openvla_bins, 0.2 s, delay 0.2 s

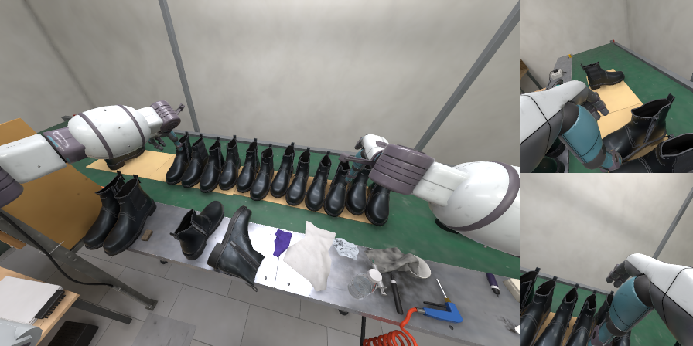R 329 -38 597, 6 35 94, 46 -84 28, 112, tips 22 -8 154, 30 124 154, 6 125 154. L -441 -132 855, 6 51 86, 97 17 -18, 77, tips 22 -9 153, 30 -107 155, 5 -107 155. Base. Head 8 42. Camera 694, 0 -74 -67

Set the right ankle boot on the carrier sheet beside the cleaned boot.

128 128 128 128 128 128 241 128 128 128 128 128 128 128 128 128 130 128 126 130 129 127 166 128 128 128 128 128 128 128 128 128 128 128 128 128 128
